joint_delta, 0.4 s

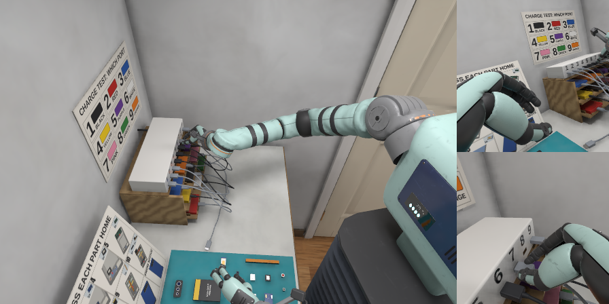R joints 16 51 -12 92 144 94 -65, 514 -557 193, 76 -25 -60, -29 -96 3, 2, tips 12 29 104, 13 49 106, 5 38 53. L joints 50 38 -66 103 20 -19 83, 452 -66 208, 3 -72 -69, -78 42 -47, 26, tips 13 -20 104, 18 -58 105, 4 -58 105. Torso joints 326. Base. Camera 509 192 875, -14 -69 -71, -98 19 0

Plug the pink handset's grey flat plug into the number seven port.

R512495498483502490500498t506530485i506469483m500500500 L502499499497501502500501t500500500i500500500m500500500 B500500500
